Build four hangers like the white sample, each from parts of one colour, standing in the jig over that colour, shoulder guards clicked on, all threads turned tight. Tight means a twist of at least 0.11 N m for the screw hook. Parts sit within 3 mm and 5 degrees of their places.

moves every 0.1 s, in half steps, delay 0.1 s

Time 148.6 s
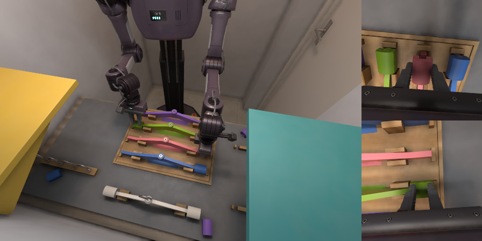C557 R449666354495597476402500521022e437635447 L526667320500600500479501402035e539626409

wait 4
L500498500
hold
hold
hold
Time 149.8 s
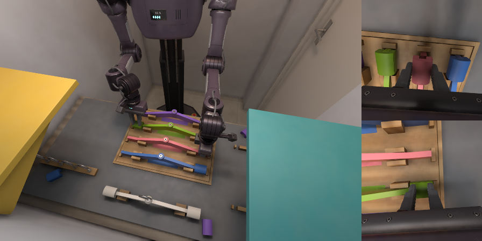C557 R449666354495597475402500521022e436635446 L527668321500600500479500402035e539626409

R498540498 L500518496
R498536498 L498520496
R500520500 L498526496
R500506500 L500528496502500500500
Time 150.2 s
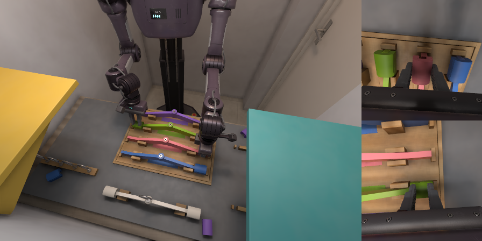C557 R449666355495597476402500521022e435635446 L527669320500600499479500402035e539625409

R500502500 L500530498
hold
R500502502
hold
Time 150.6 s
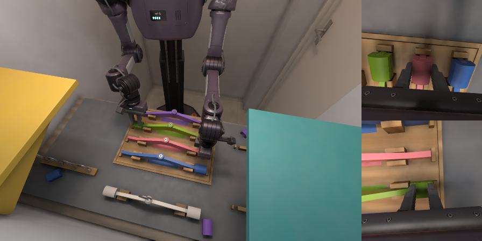C557 R449666354495597477402500521022e437635446 L527672320500600501479500402035e539626409

R500500502
R500490504 L500512504
R500478506498502500500 L500522504
R500478502496508498500 L500532504
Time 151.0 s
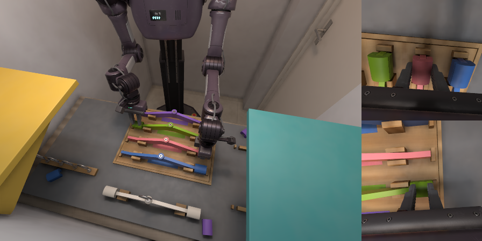C557 R449665355495597476402500521022e438635447 L527672320500600500479500402035e539626409

R500486494494518494500 L502538504
R501492484490532488500 L502540504
R501496478485546483500 L502536504
R499498476481560477500 L502520504
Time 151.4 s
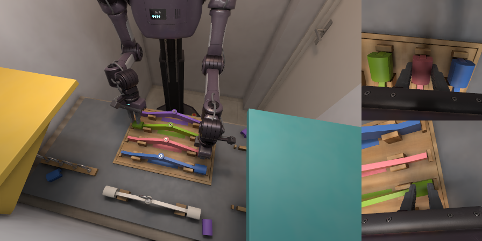C557 R449661353497595469411511544022e433635448 L527672320500600500479500402035e539625408

R497496476479566469500 L500506504
R497492478479568465500 L500502504
R499490482481568463500
R499492482481566463500
